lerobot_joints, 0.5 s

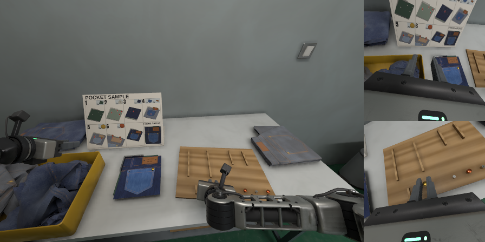R joints 33 42 -79 125 -7 -97 -83, 395 -185 870, 69 -28 -67, -37 -93 1, 12. L joints 40 72 -45 110 61 -41 -162, 539 310 1026, 74 -27 -61, -34 -94 0, 36. Torso joints 470. Base. Camera 127 -15 1361, 81 -15 -57, -18 -98 0
{"right_j1.pos": 33.2, "right_j2.pos": 42.0, "right_j3.pos": -78.8, "right_j4.pos": 124.5, "right_j5.pos": -7.0, "right_j6.pos": -97.2, "right_j7.pos": -83.0, "right_grip.pos": 11, "left_j1.pos": 40.2, "left_j2.pos": 71.9, "left_j3.pos": -45.0, "left_j4.pos": 109.6, "left_j5.pos": 61.4, "left_j6.pos": -40.8, "left_j7.pos": -161.7, "left_grip.pos": 33, "t1.pos": 469.5, "forward.pos": 0.0, "left.pos": 0.0, "turn_left.pos": 0.0}

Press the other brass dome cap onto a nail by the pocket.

{"right_j1.pos": 41.3, "right_j2.pos": 30.3, "right_j3.pos": -81.7, "right_j4.pos": 116.2, "right_j5.pos": -2.3, "right_j6.pos": -85.9, "right_j7.pos": -96.9, "right_grip.pos": 9, "left_j1.pos": 40.1, "left_j2.pos": 71.9, "left_j3.pos": -45.0, "left_j4.pos": 109.6, "left_j5.pos": 61.4, "left_j6.pos": -40.7, "left_j7.pos": -161.7, "left_grip.pos": 33, "t1.pos": 469.5, "forward.pos": 0.0, "left.pos": 0.0, "turn_left.pos": 0.0}
